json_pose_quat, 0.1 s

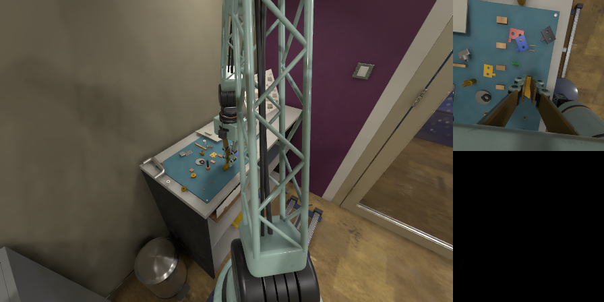R 400 -377 34, 0 0 -100, -100 4 0, 11. Head -53 39. Camera 32 141 618, 46 -62 -63, -80 -60 0
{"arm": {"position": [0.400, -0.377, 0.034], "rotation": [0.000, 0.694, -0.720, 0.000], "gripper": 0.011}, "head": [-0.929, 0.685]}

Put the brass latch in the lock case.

{"arm": {"position": [0.406, -0.389, 0.062], "rotation": [0.000, 0.652, -0.758, 0.000], "gripper": 0.007}, "head": [-0.928, 0.683]}
